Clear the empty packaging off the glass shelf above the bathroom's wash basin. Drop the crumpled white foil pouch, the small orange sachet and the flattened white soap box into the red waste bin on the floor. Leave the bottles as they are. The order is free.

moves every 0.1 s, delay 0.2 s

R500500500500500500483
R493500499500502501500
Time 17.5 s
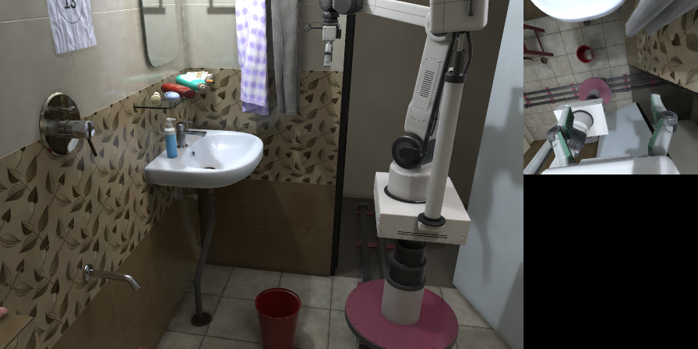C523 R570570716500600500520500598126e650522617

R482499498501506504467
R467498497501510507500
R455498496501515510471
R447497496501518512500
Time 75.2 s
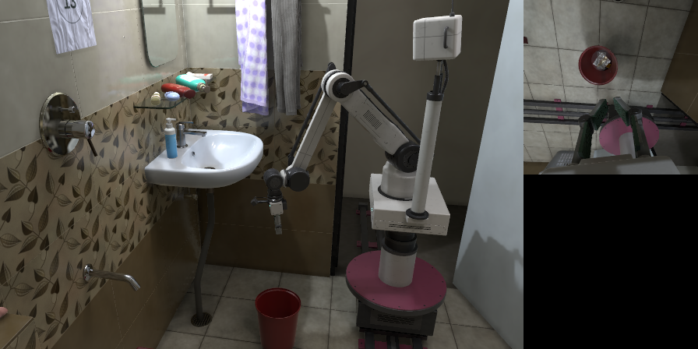C523 R517735667507600500496500600014e579579677

R500434525500508509500
R499434526500508509500
R497433527501508509500
R496433527501509509500
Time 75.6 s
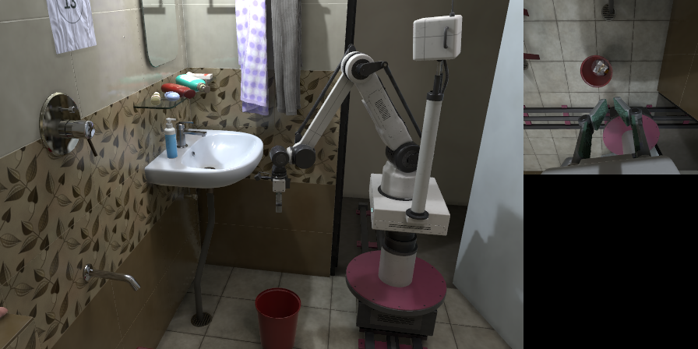C523 R517713675497600500505500600014e600564684

R494434528501509509500
R493435529501509510500
R490435530502509510500
R487435530502509510500
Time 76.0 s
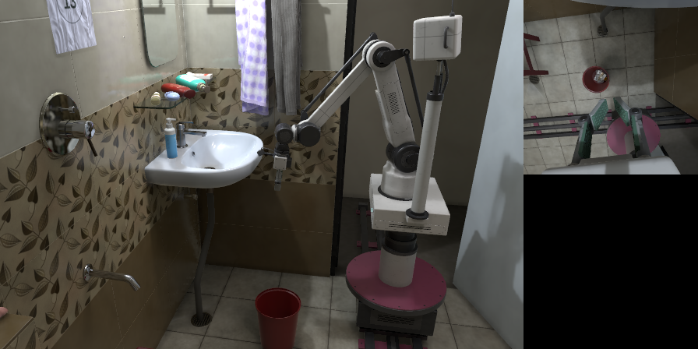C523 R516691685488599502516500599014e620555688

R484436530503509510500
R481437531503509510500
R478438532503509510500
R475439532503509510500
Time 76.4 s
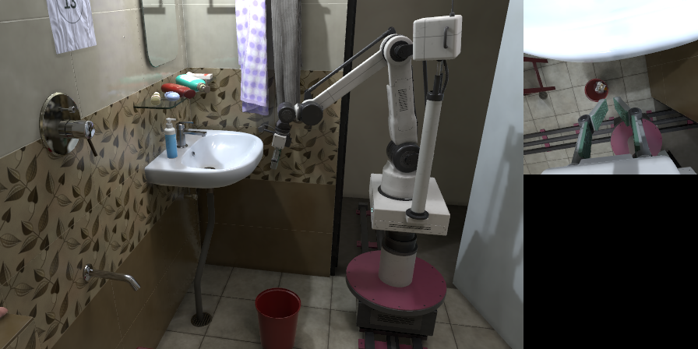C523 R512670695477597506526500597014e636551689

R472440533504510510500
R469442533504510510500
R466444534504509510500
R464445534504509509500
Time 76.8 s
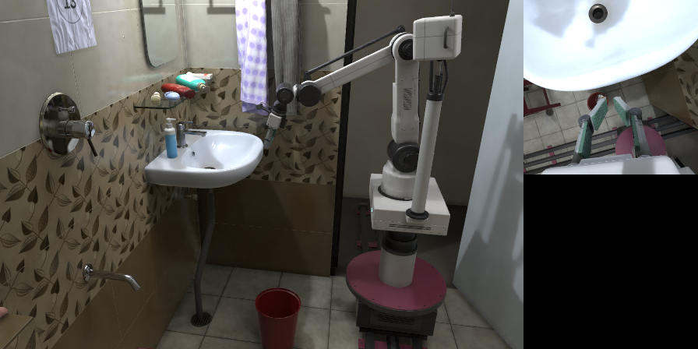C523 R503650705468594512536500593014e642551690

R461447535504509509500
R459449535505509509500
R457451536505509509500
R456452536505509509500
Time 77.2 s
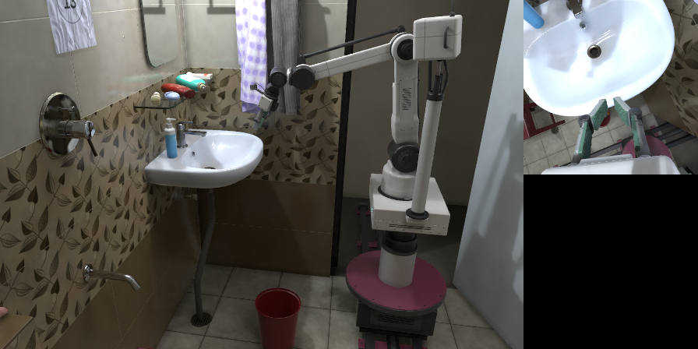C523 R491632717461590520545500589014e640551691

R455453537505509509500
R454454537505508508500
R454456537506508508500
R453457539506508508500
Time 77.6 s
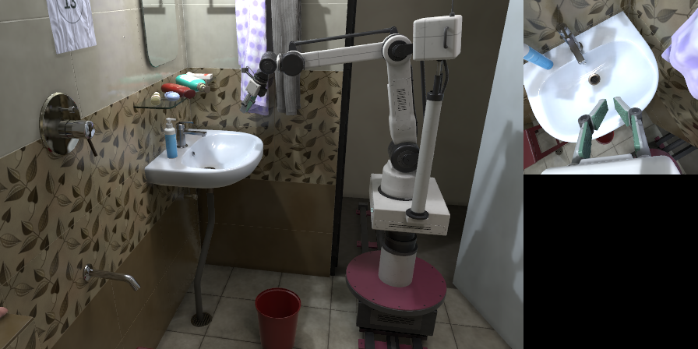C523 R477616729455585528554500584014e631552692

R454458541506508508500
R455459542506508508500
R456460544506508507500
R458461546506508507500
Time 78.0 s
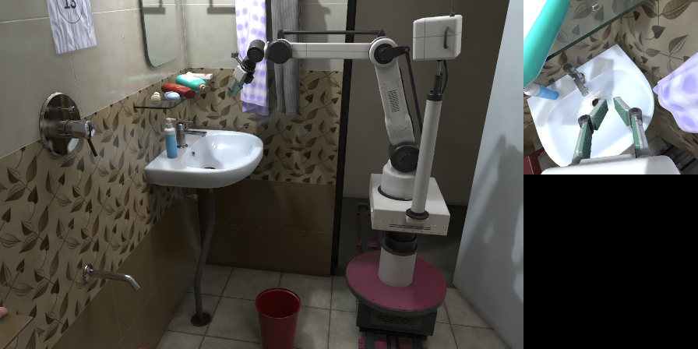C523 R462602742452579538562500579014e618556696

R459462549506507507500
R462463551506507507500
R466464554506507506500
R470466557506507506500
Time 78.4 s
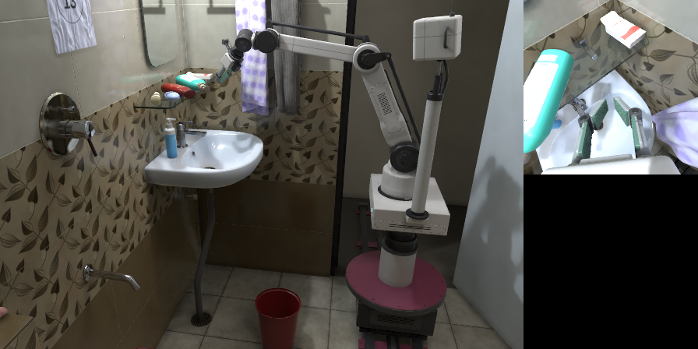C523 R449589758450573546568500573014e603563701

R476468559506507506500
R481472560505506506500
R487478553505505505500
R492485542504504503500
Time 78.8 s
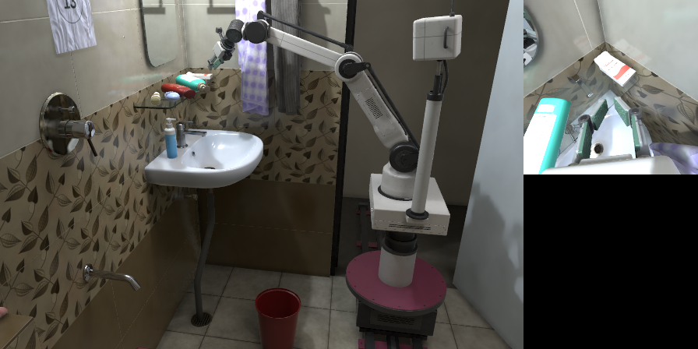C523 R441578777450568554574500568014e587574709

R496491526
hold
hold
hold
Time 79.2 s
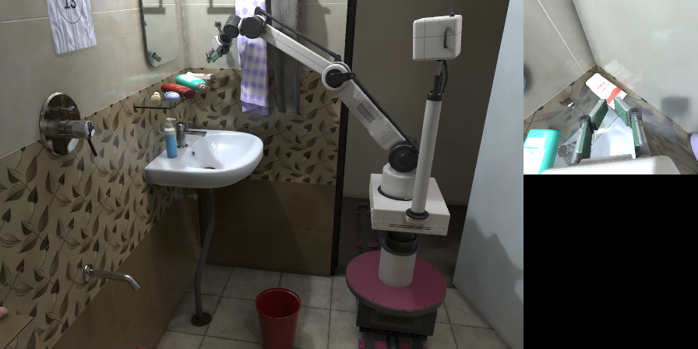C523 R439574788451565558576500565014e579583715

hold
hold
R495507505501500501500
R489515511
R482526519502500502500
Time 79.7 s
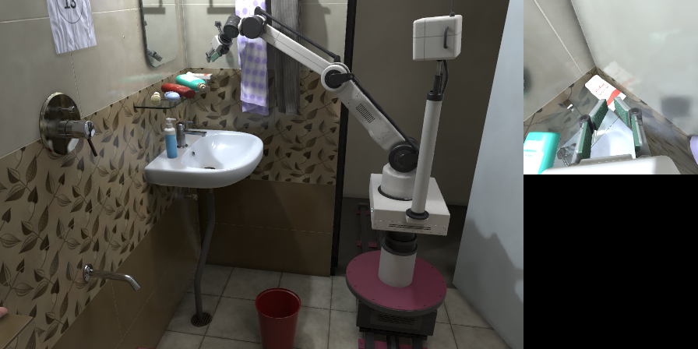C523 R438574788450564558576500565014e579583714

R477534524502500502500
R479536522
R484533518501500501500
R491523510
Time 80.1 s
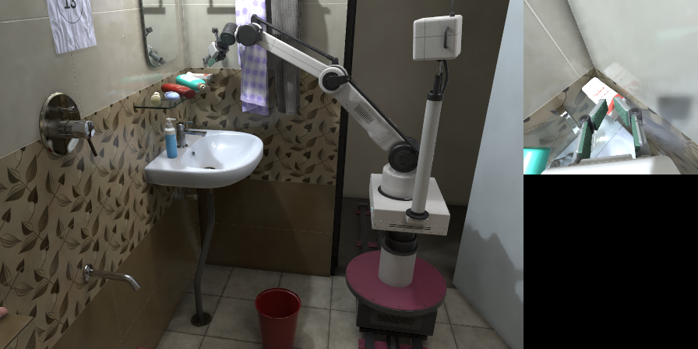C523 R432584795449562560576500565014e576587717

R496515504
R499508498
R501504494
R502502487
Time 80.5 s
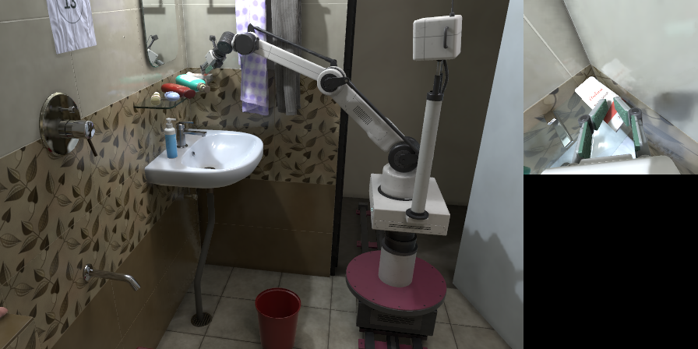C523 R429590797449561560576500565014e576587718

R502502481
R502501476
R502501476
R501501480
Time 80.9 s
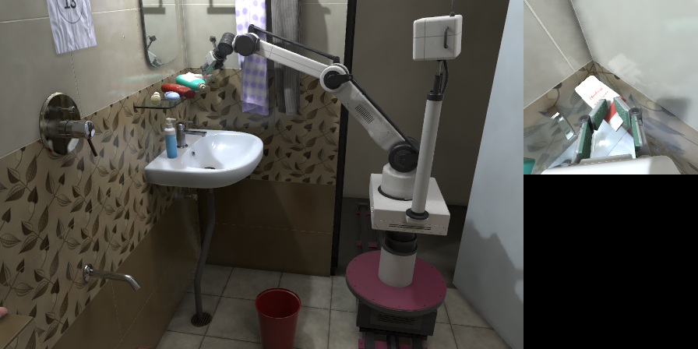C523 R430590792449561560576500565014e579583715

R501501485499500500510
R501496492
R500492497500499500540
R499490501501494501540
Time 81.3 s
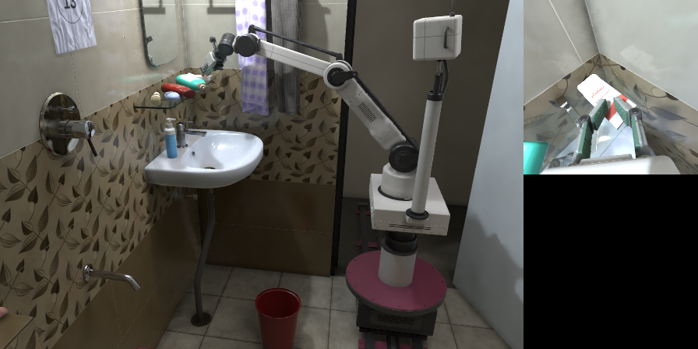C523 R431590786449561560576500565021e581580712

R497491504502489502540
R497494506503484503540
R496497507503483503534
hold
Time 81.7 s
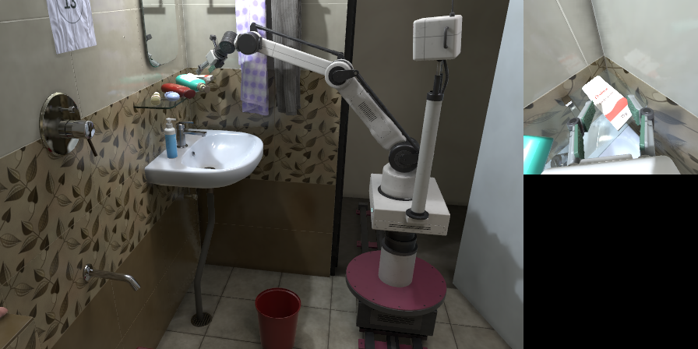C523 R430587787442560555569500572076e584578713

R499499503501493501500
hold
hold
hold
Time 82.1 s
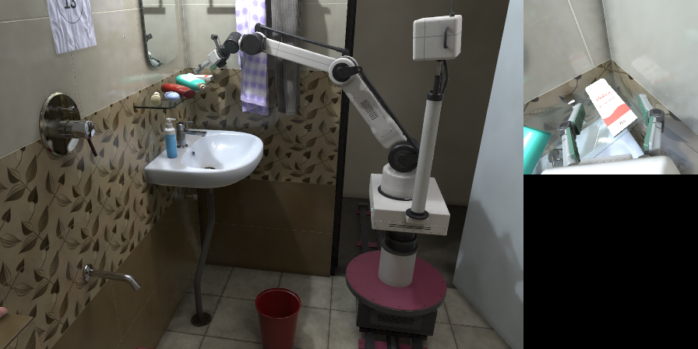C523 R429587789435558550561500579096e587576714

hold
R500506500501500501500
R501512501501500502500
R501517501
R501518501
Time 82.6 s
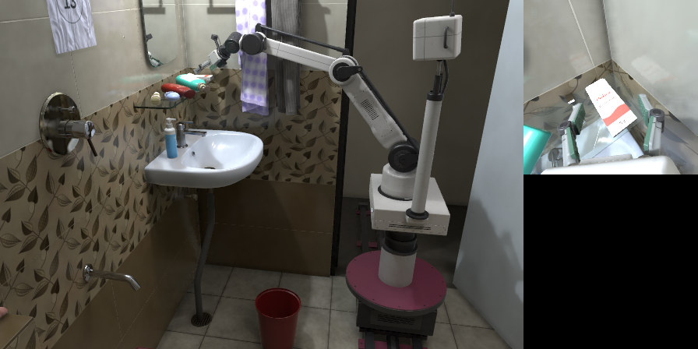C523 R429588789435557550561500580096e588575714

R500514500
R500507500
hold
R500501500500500500460
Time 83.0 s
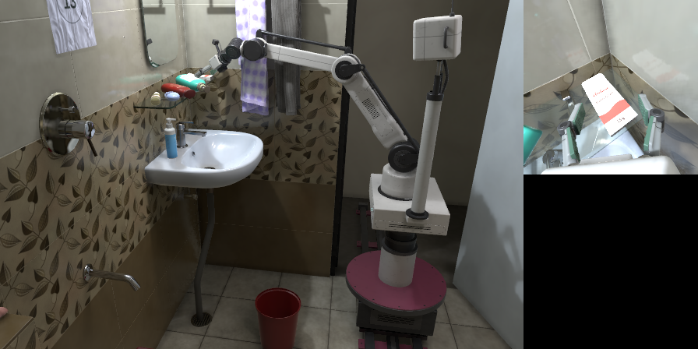C523 R430593789434556550561500580096e590574713

R500500500500500500460
R500500500500500500460
R500500500500500500466
hold
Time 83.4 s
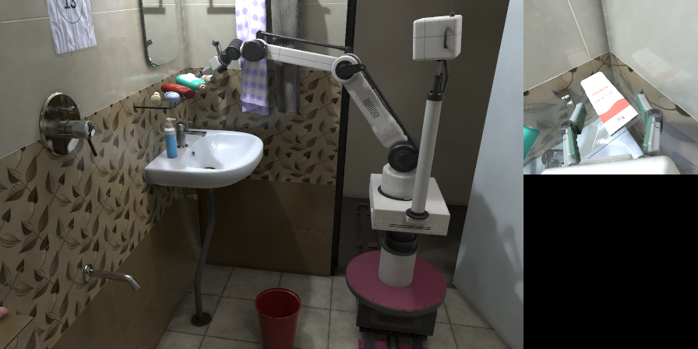C523 R430593789434556550561500580080e590573713

hold
R499500500
R499497500
R500492500
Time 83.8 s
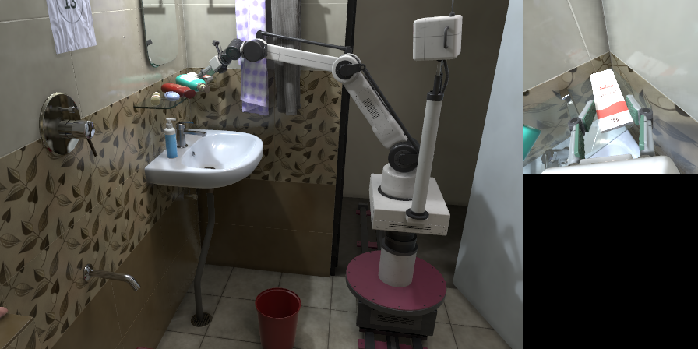C523 R430593789434556550561500580058e590573713

R501486499
R503481498
R505478496
R508477494
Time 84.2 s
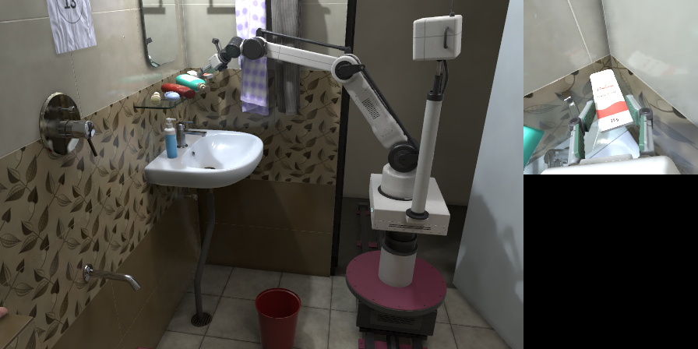C523 R430590789434556550561500580057e589574713

R510480493
R510486493
R507492495
hold
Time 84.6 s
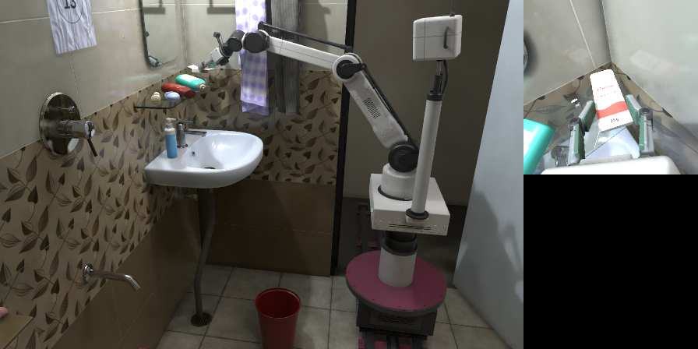C523 R433583787434556550561500580057e592572712

hold
hold
R502495489500500499500
R505489477499499498500
R510482460498498497500
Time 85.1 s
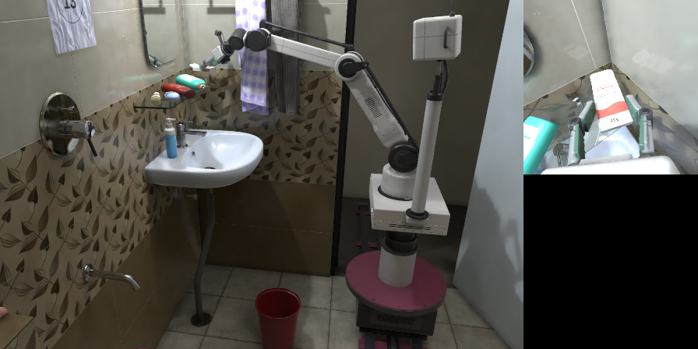C523 R434582786434556550561500580057e593571711

R516478450497497496500
R523477442496496495500
R531479439496495494500
R538485440495494494500
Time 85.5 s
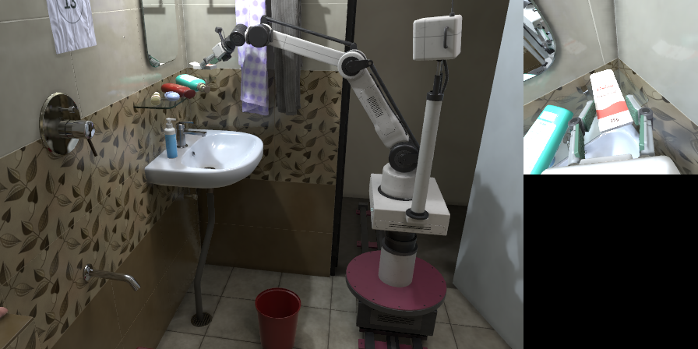C523 R437576773435559547559500581057e598567706

R543491443495494493500
R548499446495494493500
R551505449495494492500
R554512452495493492500
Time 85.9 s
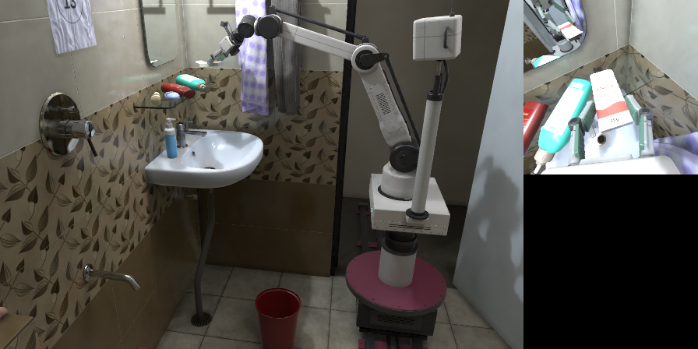C523 R450571753436566540554500584057e612558699

R555518455495493491500
R556524458495493491500
R556529460496493491500
R555533463496494491500
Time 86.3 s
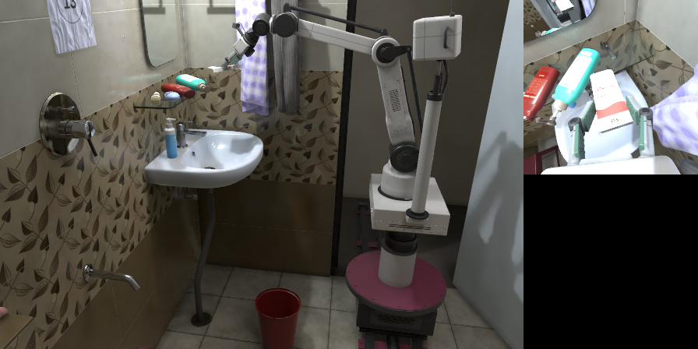C523 R467575737439573532547500588057e631552693

R553537465496494491500
R551541466496494491500
R550544468496493491500
R548547469496493491500
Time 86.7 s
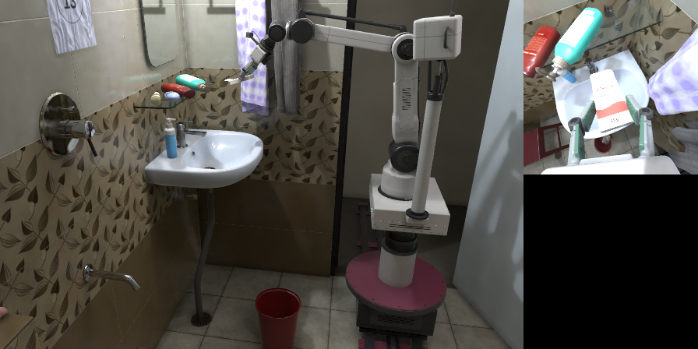C523 R486586725444579525541500591057e648550690

R547549469496493491500
R544552470496494490500
R542554471497494490500
R538556472497493490500
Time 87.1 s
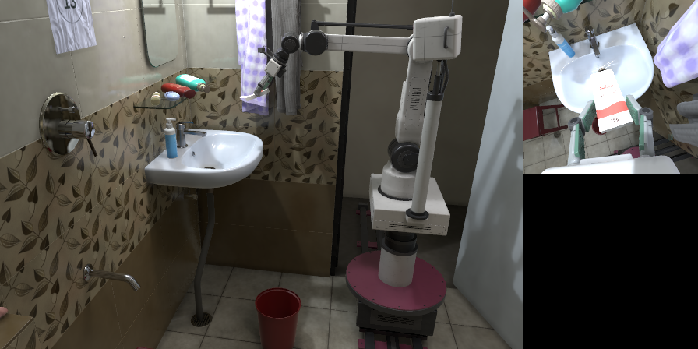C523 R502602714450585518533500594057e661550688

R536558472497493490500
R533560473497493490500
R530561473497493490500
R527562473497493490500
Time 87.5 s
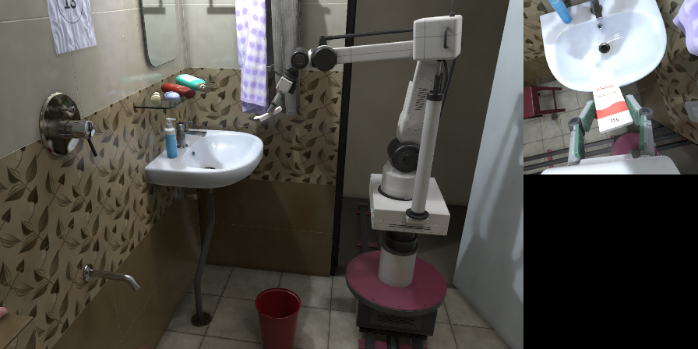C523 R514621705458590512526500597057e667551688

R524564474498493490500
R520565474498493490500
R517566475498493490500
R513567476498493489500
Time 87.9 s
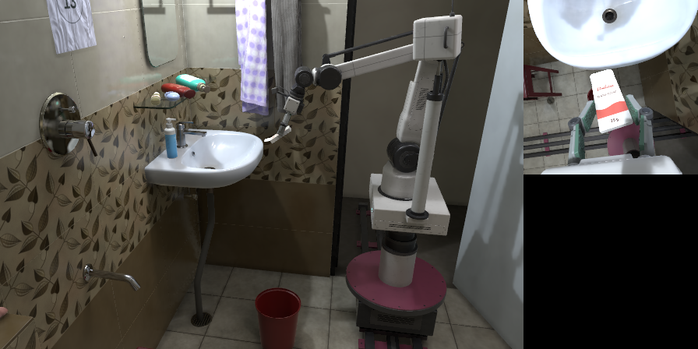C523 R523642696468594506518500598057e665550689

R511568476498493489500
R507568476499494490500
R504568476499493490500
R501568477499493490500
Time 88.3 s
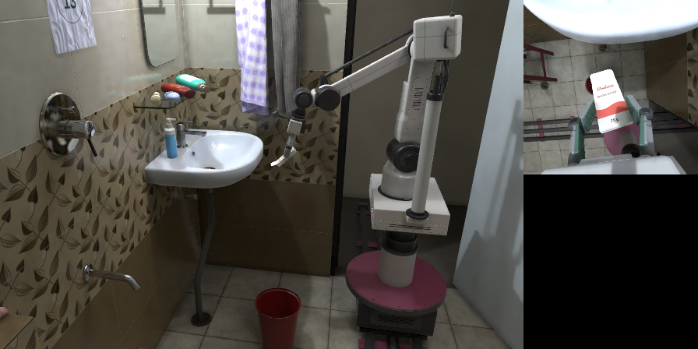C523 R527664688478598502510500599057e652550689

R499569478499493490500
R497569479499494490500
R495569480500494490500
R493569480500494490500
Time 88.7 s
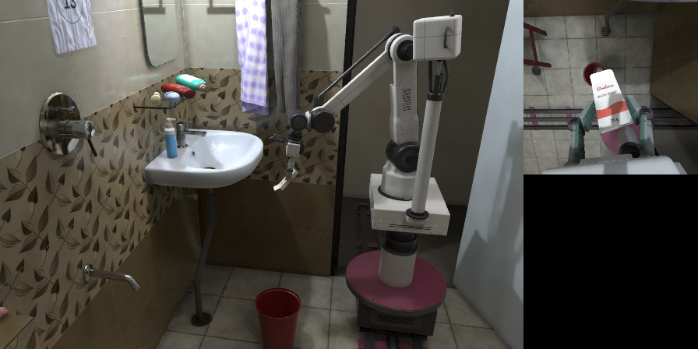C523 R528688680489599500502500600057e629553687

R492568480500493491500
R491568480500494491500
R490568481500494491500
R490569481501494491500
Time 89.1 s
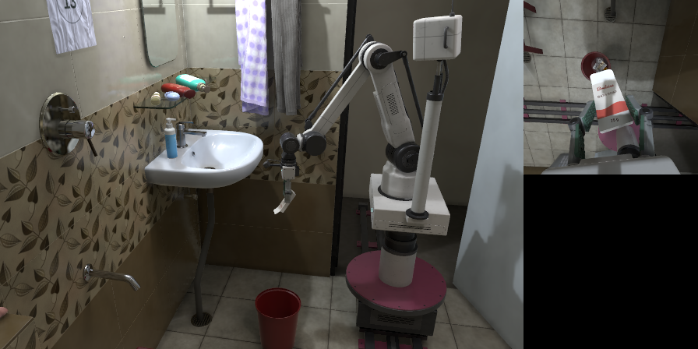C523 R525711673499600500495500600057e602563682

R489569482501494492500
R490569482501494492500
R490569483501495492500
R490569483501495492500
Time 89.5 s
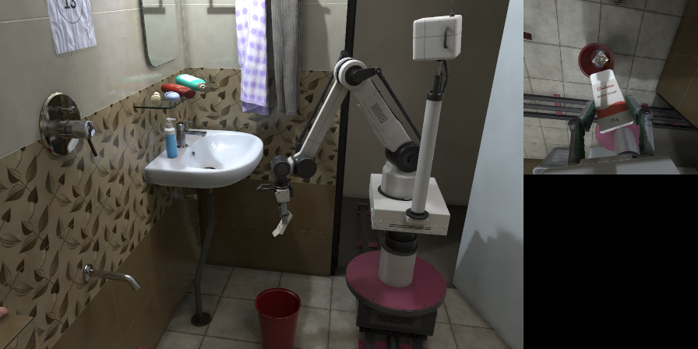C523 R522734667509600501488500599057e579580676

R490570482501495493500
R490570482501495493500
R491570483501495493500
R492569483501495493500
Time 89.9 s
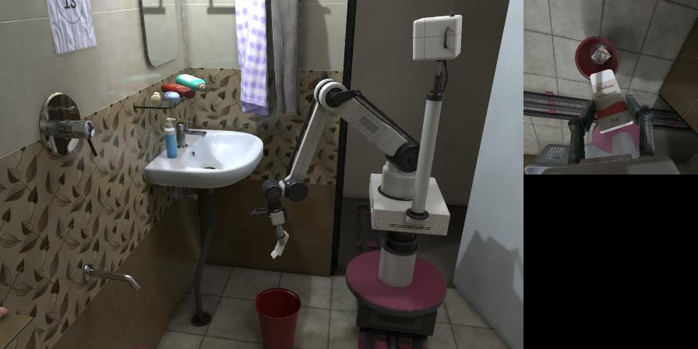C523 R519757661517598504482500598057e562601670

R492569483501495494500
R491568483501496494500
R491566484501496495500
R492556486501497496500
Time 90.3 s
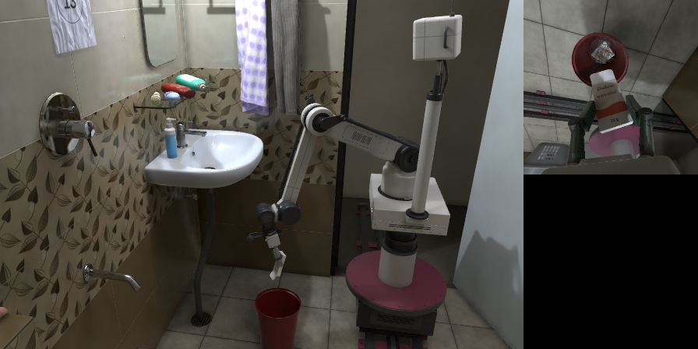C523 R516780656525597506477500597057e552624664

R494543489501497497500
R496526493
R498512497500499499500
hold
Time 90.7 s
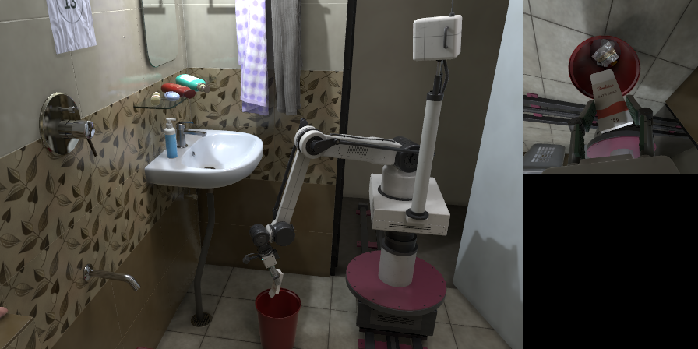C523 R513798651529595508473500596057e548641660

R500501500
hold
hold
R500500500500500500530
hold
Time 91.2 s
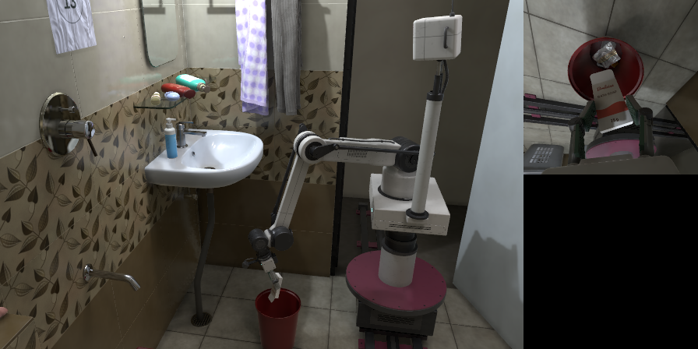C523 R513800651530595508473500596057e548642660

hold
hold
hold
hold
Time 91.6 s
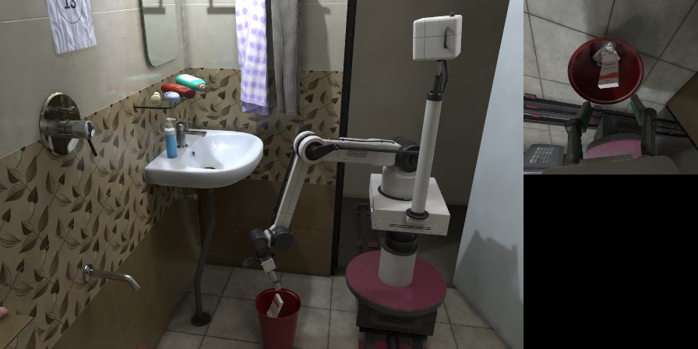C523 R513800651530595508472500596085e548642660

hold
hold
hold
hold
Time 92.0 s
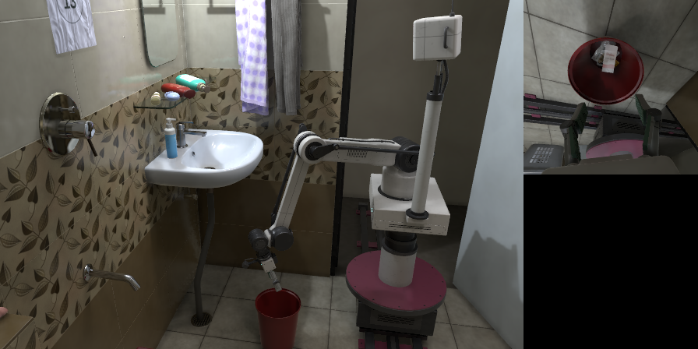C523 R513800651530595508473500596088e548642660

R502492500
R505482501
R509469502
R512458504
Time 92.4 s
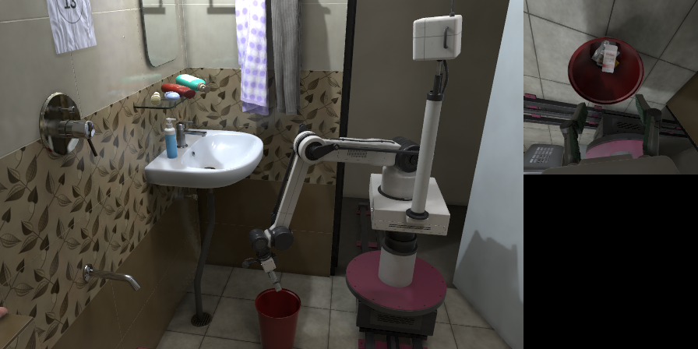C523 R513799651530595508473500596088e548640660

R514452504
R514451504
R512459504
R509469503
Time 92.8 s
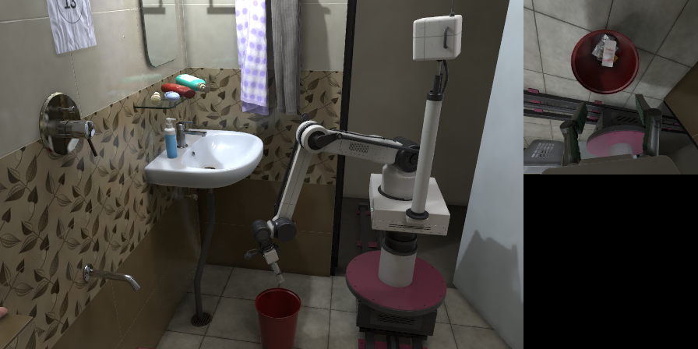C523 R517785652529595508472500596088e552625661

R506481502
hold
hold
hold
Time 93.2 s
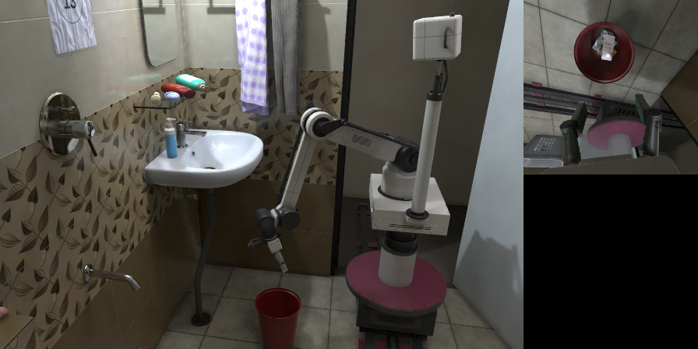C523 R520775653529595508473500596088e555617662

hold
hold
hold
hold
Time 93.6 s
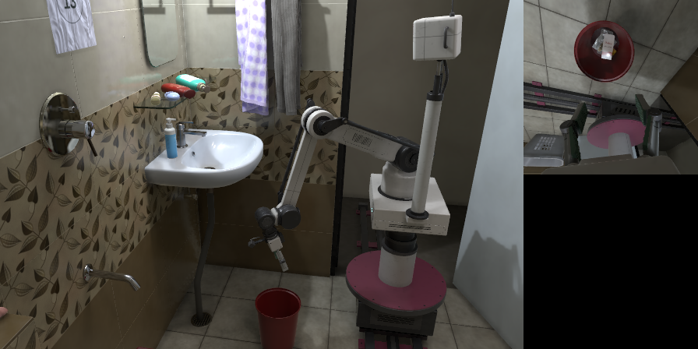C523 R520775653530595508473500596088e555617662

hold
hold
hold
hold
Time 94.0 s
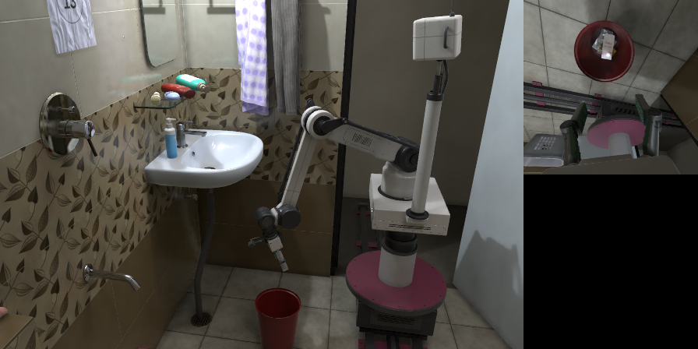C523 R520775653530595508473500596088e555617662

done
